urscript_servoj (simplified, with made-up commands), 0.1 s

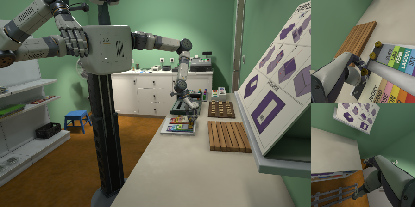R joints 72 72 -36 124 -102 99 -136, 456 -326 524, 0 0 -100, 100 0 0, 96, tips 15 -12 123, 21 106 124, 4 106 125, -13 107 122, -28 104 102. L joints 63 73 -123 111 -7 -38 107, 392 370 54, -1 0 -100, -100 -5 1, 18, tips 16 -29 124, 24 -61 126, 6 -63 125, -10 -41 57, -21 -41 52. Torso joints 916. Base. Camera 1233 -605 559, -74 60 -29, 64 77 -5
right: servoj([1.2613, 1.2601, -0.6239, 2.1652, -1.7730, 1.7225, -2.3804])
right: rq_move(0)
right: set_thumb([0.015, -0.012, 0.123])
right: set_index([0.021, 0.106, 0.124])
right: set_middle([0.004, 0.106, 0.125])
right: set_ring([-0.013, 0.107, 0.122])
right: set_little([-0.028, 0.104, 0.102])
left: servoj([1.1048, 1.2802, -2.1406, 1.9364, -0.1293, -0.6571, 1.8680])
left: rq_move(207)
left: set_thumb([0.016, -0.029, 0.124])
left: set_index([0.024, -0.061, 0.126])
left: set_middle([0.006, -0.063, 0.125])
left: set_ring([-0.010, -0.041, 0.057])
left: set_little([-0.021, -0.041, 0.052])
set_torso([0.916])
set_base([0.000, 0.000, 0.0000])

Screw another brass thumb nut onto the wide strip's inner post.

right: servoj([1.2624, 1.2562, -0.6259, 2.1627, -1.7760, 1.7246, -2.3811])
left: servoj([1.1642, 1.3226, -2.1666, 1.7989, -0.2950, -0.1581, 1.6058])
left: rq_move(247)
left: set_thumb([0.015, -0.038, 0.122])
left: set_index([0.023, -0.058, 0.124])
left: set_middle([0.006, -0.061, 0.124])
left: set_ring([-0.011, -0.041, 0.056])
set_base([0.000, 0.000, -0.0001])
